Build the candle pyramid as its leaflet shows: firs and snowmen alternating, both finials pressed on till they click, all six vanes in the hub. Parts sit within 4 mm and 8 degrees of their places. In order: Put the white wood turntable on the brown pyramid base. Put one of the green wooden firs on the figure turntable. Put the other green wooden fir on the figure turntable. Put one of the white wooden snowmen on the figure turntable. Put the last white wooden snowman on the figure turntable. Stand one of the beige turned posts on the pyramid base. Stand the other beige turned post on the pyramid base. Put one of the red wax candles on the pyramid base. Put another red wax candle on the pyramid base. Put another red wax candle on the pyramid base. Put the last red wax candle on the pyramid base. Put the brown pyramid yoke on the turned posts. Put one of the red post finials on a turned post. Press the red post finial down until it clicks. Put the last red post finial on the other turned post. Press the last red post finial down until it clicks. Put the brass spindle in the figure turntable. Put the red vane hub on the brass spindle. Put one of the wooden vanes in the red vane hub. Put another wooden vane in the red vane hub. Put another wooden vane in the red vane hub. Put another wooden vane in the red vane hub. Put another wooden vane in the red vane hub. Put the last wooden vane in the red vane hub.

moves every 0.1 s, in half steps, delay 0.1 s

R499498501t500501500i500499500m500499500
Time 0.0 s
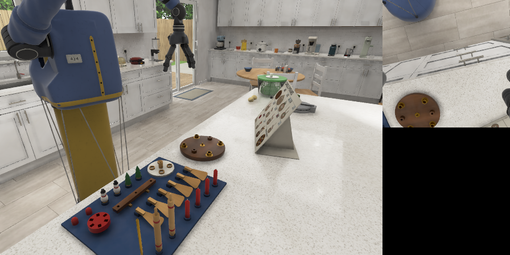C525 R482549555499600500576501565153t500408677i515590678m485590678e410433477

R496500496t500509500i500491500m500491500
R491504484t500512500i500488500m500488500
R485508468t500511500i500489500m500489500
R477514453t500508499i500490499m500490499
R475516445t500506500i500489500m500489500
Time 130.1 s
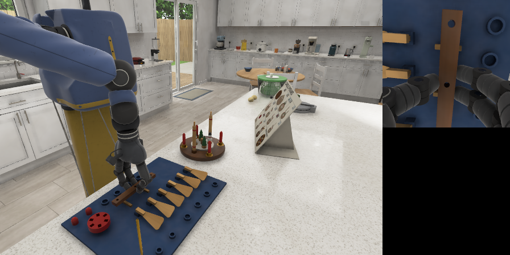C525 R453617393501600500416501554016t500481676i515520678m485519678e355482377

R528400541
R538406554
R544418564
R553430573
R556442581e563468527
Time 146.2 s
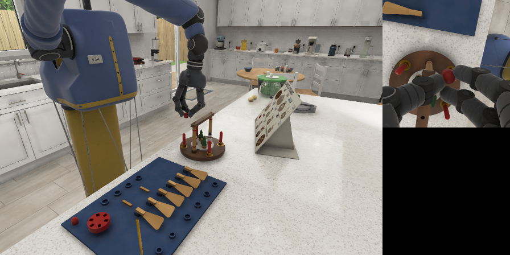C525 R499578463485599501412487546001t500487675i515518678m485502675e418452420

R568464577501508502500
R569468579501506502500e561484582
R569472581498506501500e562474596
R569488581498506501500e561492589
R561510574500506500500e562520569
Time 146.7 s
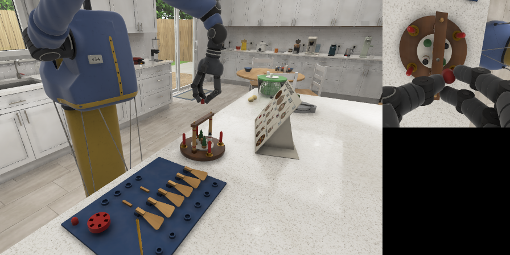C525 R517572483483599502416485551001t500487675i515518678m485502675e434448442

R548540555500504500500
R531556534500504500500
R513552515
R502534506
R497514502501500497500
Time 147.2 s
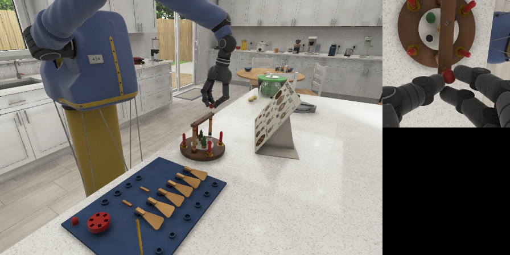C525 R525583491482598502417484554001t500487675i515518678m485502675e444457448

Rt500507498i500486495
hold
hold
hold
hold
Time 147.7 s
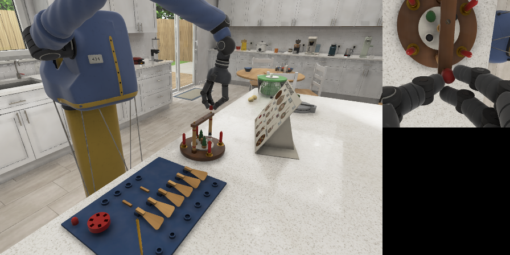C525 R524584492483599502417484554001t500487676i515518678m485502675e443457447

R498500501
R498500501
hold
hold
R499504503
R498508501501500497500
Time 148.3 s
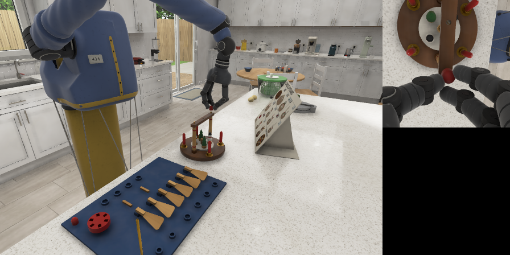C525 R524584491483599503417484554001t500487676i515518678m485502675e444458447

R498510501
R498508501
R498506504
R499504503
R499502503
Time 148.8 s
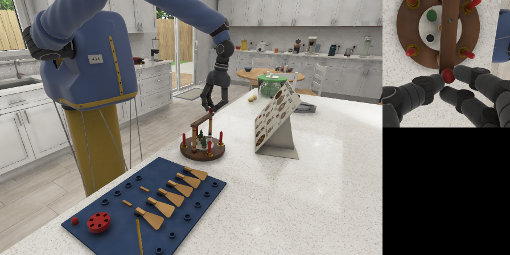C525 R524587491484599503417485554001t500487676i515518678m485502675e443459446

hold
hold
hold
R499502503t500504499i500493498
R499506503t500501500i500499500
Rt500499500i500501500m500502500
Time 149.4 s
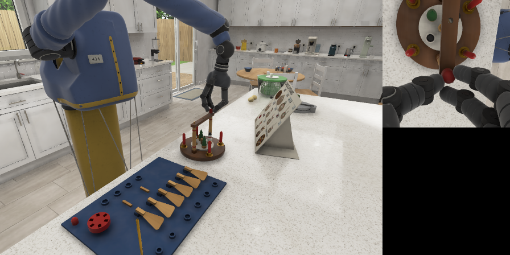C525 R524588491484599503417485554002t500486676i515519679m485502675e444460445

Rt500497500i500503500m500503500
R498500501t500496499i500503499m500505500
Rt500491500i500507500m500514502
Rt500489500i500509500m500518503
Rt500495501i500503500m500513503
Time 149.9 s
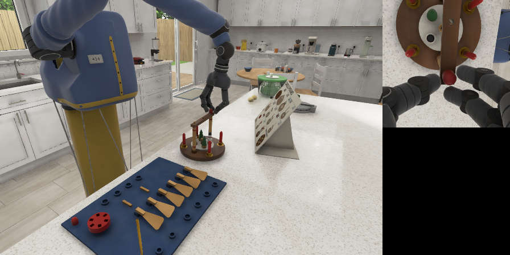C525 R524588491484599503417485554020t500477676i515526678m485514676e444460445

R497502502499500496500t500492501i500506500m500515502
R496506501499500491500t500494500i500502500
R490514500499500484500
R489524498498500480500
R489548498497500482500
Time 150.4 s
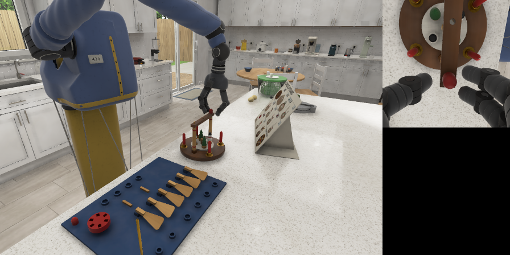C525 R523592491494600502416494553038t500469677i515530678m485529678e440461438

R493568500498502490500m500501500e503542476
R497582502e515552487
R501578504501500497500e519554492
R501562504e517544496
R497544502
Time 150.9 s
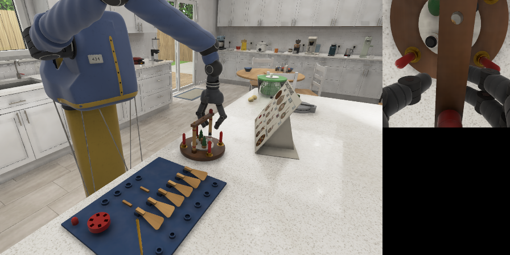C525 R523611490499600501416498554038t500469676i515530678m485529678e443472435

R498528501
R498520501
R499516503
R499516503
R499522503
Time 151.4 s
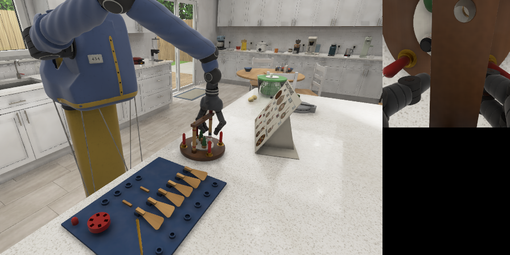C525 R522615490500600501416499554038t500469676i515530678m485530678e444476435

R500524500
R498524501
R498524501
hold
hold
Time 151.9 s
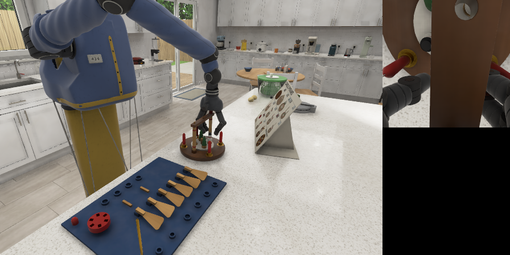C525 R523616490500600501416499554038t500469676i515530678m485530678e444476435

hold
R497512502
R497498502
R497468502
R497434502
R498404504e480440506
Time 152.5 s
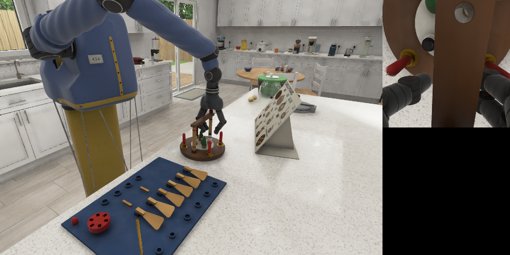C525 R523610490500600501416499554038t500469676i515530678m485530678e442472434

R496396505e479434512
R498394504
R498398501
R490404490499502503500
R477414474499504503500t500504500i500495500m500495500
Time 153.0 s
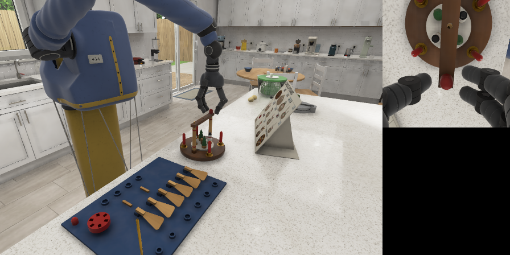C525 R522583489500600501416499554038t500469676i515530678m485530678e434455435

R456442450499508503500t500505500i500494500e448464463
R438476431501512502500i500494500m500494500e439482443
R428504421501514502500t500505500i500495500m500495500
R429518418499512503500t500501500i500498500m500499500
R431522419499512503500t500505499i500496499m500496499
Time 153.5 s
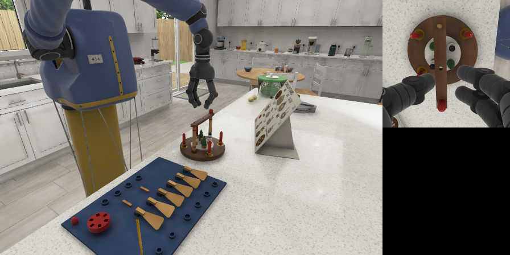C525 R507578472499600501422499562025t500475676i515522678m485523678e418451420

R432522423499512503500t500501499i500498499m500498499e438514438
R430520424499514503500t500505498i500495498m500495498e436512442
R429520422499514503500t500501500i500499500m500499500e434514443
R431520421499514503500t500504499i500496499m500497499e431516443
R430522420499512503500t500507498i500494499m500495499e429518447
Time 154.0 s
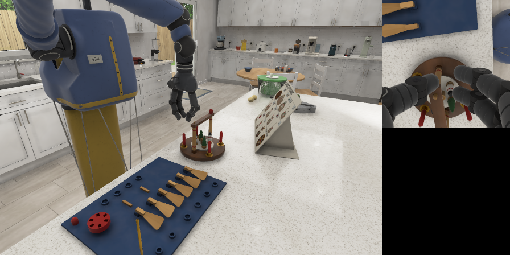C525 R489584450498600502430497571018t500479675i515519677m485520677e400454405

R431522421499512503500t500497501i500502501m500502501e429518450
R431520421499512503500t500496502e425518452
R431520421499514503500e425518455
R431522421499514503500e424520457
R431520421499514503500e424520460
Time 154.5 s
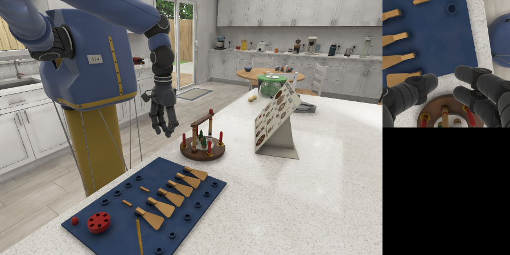C525 R470590429497600503439496579021t500478676i515520678m485521678e380458392

R431520421499512503500e423522463
R431520421499512503500e423522466
R431520421498512501500e422522469
R431520421498514501500e421528470
R429520422501514502500e413554463
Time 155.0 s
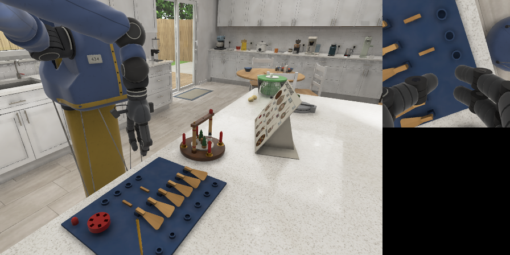C525 R452596407496600503448495585021t500477676i515521678m485521678e359463384

R430520420501514502500e416558466
R429520418499512503500e421542474
R431520421498512501500e431528485
R430520424498514501500e432524489
R430520424499514503500
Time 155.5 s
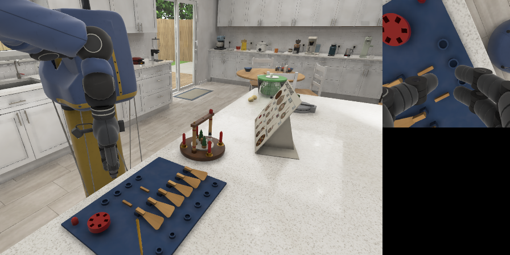C525 R436602388496600505458493590021t500477676i515521678m485521678e341472378

R431520421499512503500
R435528423498512501500
R439540430498512501500
R452552448498508501500e468554488
R470560467498506501500e481560486
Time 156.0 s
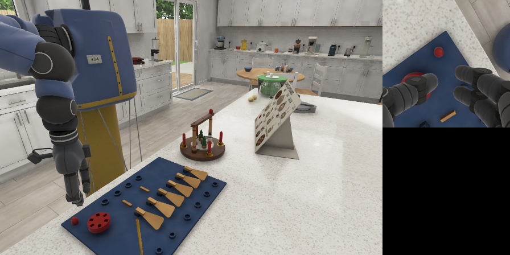C525 R418612367495600506468492595021t500477676i515521678m485521678e323482375

R485550486
R495532496
R499512503
hold
hold
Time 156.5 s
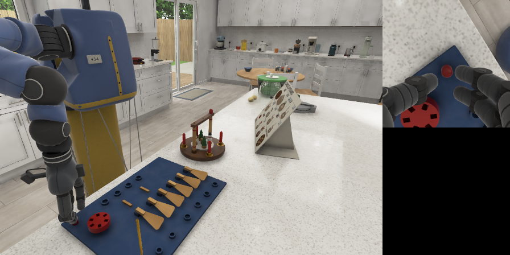C525 R416620364495600506470493595021t500477676i515521678m485521678e322488374

R499498503
hold
hold
R501496504
R502496506
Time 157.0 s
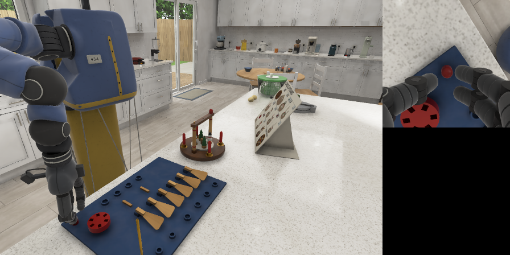C525 R416620364495600506470493595021t500477676i515521678m485521678e322488374

hold
hold
hold
R501506502
R502518503501500502500
R501524504
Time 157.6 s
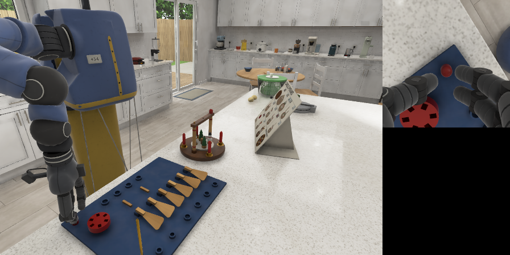C525 R416621365495600506470493595021t500477676i515521678m485521678e324489374

R502522503
R501512502
R499502503
hold
hold
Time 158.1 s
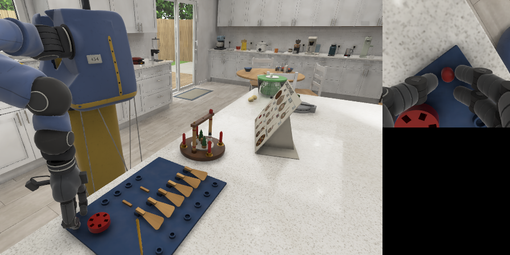C525 R417626365494600506470492595021t500477676i515521678m485521678e325491373

hold
hold
R499502503t500505500i500495500m500495500
R499504503
Rt500505500i500495500m500495500
Rt500505500i500495500m500495500
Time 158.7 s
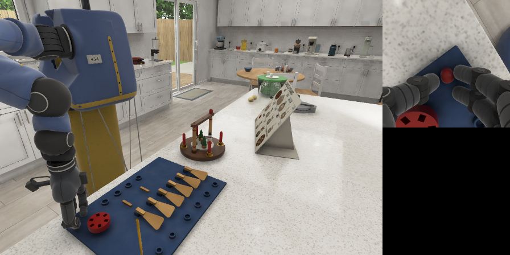C525 R417626365494600506470492595014t500481676i515517678m485517678e325492373

R501498504t500499500i500499500m500495500
Rt500499500m500495500
Ri500500499m500495500
Rm500495500
Rt500501500i500498500m500499500
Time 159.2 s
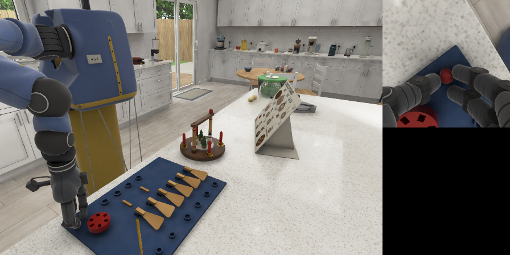C525 R417626365494600506470492595010t500482677i515517678m485511678e325492373

Rt500505498i500494498m500498498
Rt500509497i500491497m500495497
R499496503t500512495i500490496m500493496
R499490503t500510496i500490496m500495498
R499484503i500489496m500497499
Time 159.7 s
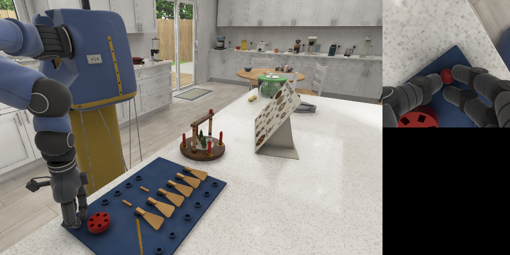C525 R417626365494600506470492595003t500485675i515517678m485504675e325492373

R499474503i500488496
R499470503e499486503
R501472504
R501478504
R499488503
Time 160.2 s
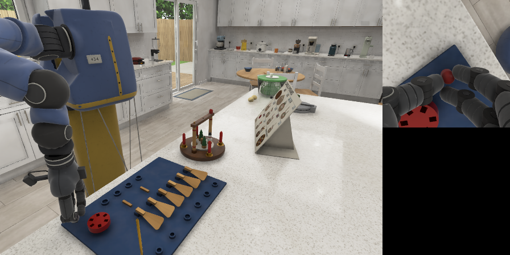C525 R417621365494600506470492595002t500486675i515517679m485502674e324488374

hold
hold
Ri500487495
R501494504
R503486508
R509476513500498500500
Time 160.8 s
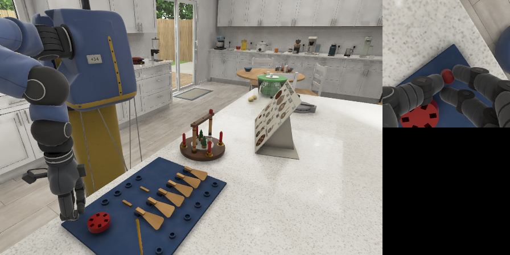C525 R417620365494600506470492595002t500486675i515517679m485502674e324488374

R526470531500494500500
R545468551501490502500
R562468569501486502500e563480503
R571468578501484502500e574476505
R573466581501484502500e575478506
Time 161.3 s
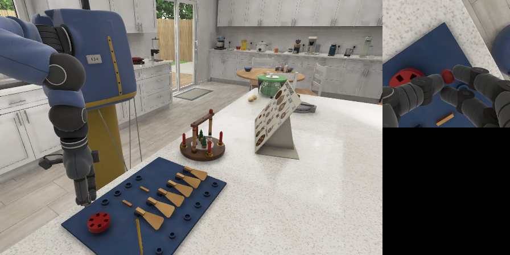C525 R427613376493600506462492592002t500486675i515517679m485502674e335483375

R573466581501484502500e579480509
R570468580501484502500e578482511
R571468582504484502500e581478515
R570468580504484502500
R573466581501484502500t500507498i500486495
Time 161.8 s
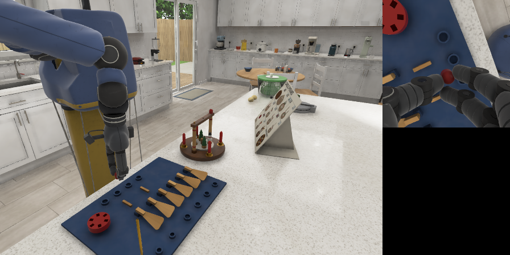C525 R445605396490599506449490586002t500486675i515517679m485502674e356476379

R571468582501484502500
R571468582501484502500e584482527
R571468582503484501500e585480531
R573466581503482501500e585480536
R571468582501482502500e588484539
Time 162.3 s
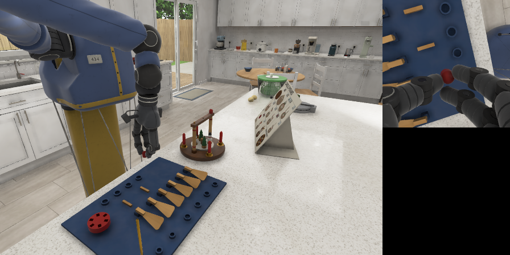C525 R464597417488599506438488577002t500485676i515516679m485502674e379470387

R571468582501484502500e590482545
R571468582501484502500e591456561
R571468582501484502500e587452566
R571466582501484502500e583466564
R571468582501484502500e580484559
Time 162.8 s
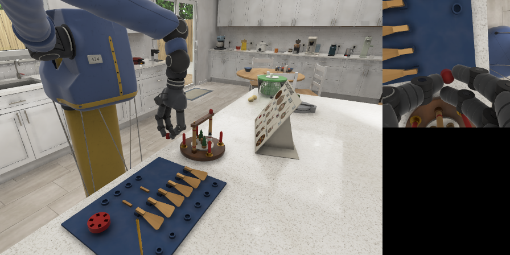C525 R483589437485599504427486567002t500485676i515516679m485502674e402460402

R572468579501484502500e579488562
R571468578501484502500e576488564
R566472574501486502500e570492563
R556478566500488500500e559494557
R535496544500492500500
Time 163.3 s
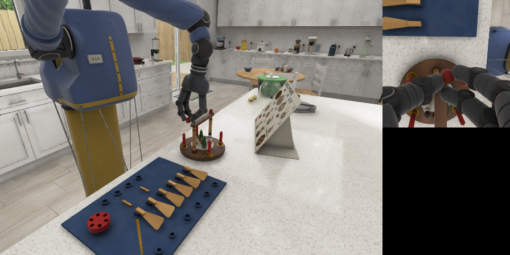C525 R501582456482598503419484556002t500485676i515516679m485502674e420456419

R515508521500496500500
R503512505
hold
hold
hold
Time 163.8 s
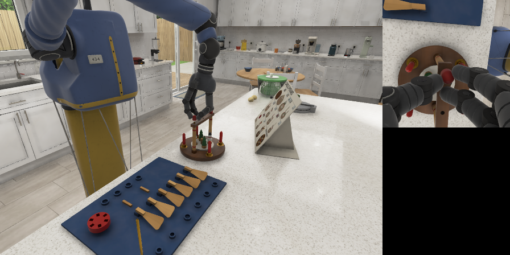C525 R504584460482598503417483554002t500485676i515516679m485502674e423457421

Ri500485494m500499500
hold
R498498504
hold
hold
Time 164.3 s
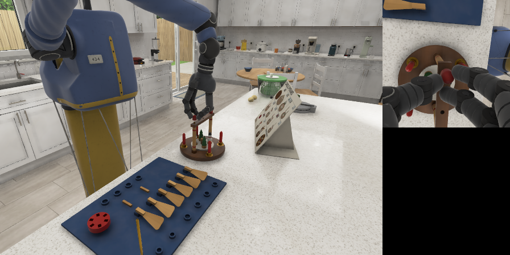C525 R504584461482598503417484554002t500485676i515516679m485502674e423457421

hold
R499502503
R499508503501500502500
R499510503
R499508503
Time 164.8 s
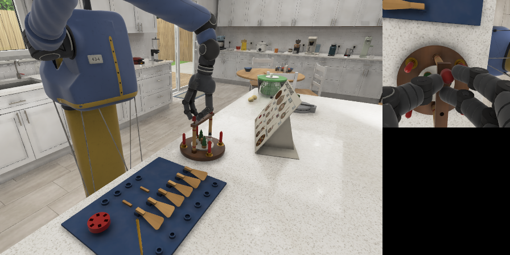C525 R504585460481598503417483554002t500485676i515516679m485502674e424459421

R499506503
R499506503
hold
hold
hold
